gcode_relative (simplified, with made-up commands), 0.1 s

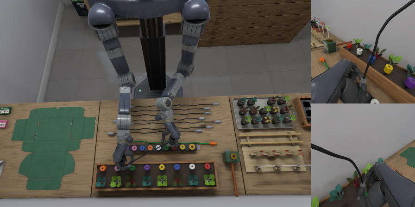R 702 -124 160, 55 45 -70, 62 -79 -1, 3, tips 19 34 107, 18 58 108, 6 45 63, -10 43 56, -22 42 51. L 593 68 87, 64 -37 -67, -54 -84 -4, 3, tips 18 -34 106, 18 -59 108, 6 -45 62, -10 -43 56, -22 -42 51. Base. Camera 761 57 1143, -37 -4 -93, 2 100 -5

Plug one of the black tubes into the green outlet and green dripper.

T1 G91 G1 X3.1 Y1.4 Z-3.9 A0.1 B-0.2 C-0.1 S0.0
T1 M100 (thumb) 0.0 -1.1 0.4
T1 M100 (index) -0.3 1.9 0.4
T2 G91 G1 X2.6 Y-0.9 Z-4.6 A0.0 B0.0 C0.0 S0.0
T2 M100 (thumb) 0.0 1.0 0.0
T2 M100 (index) 0.0 -1.0 0.0
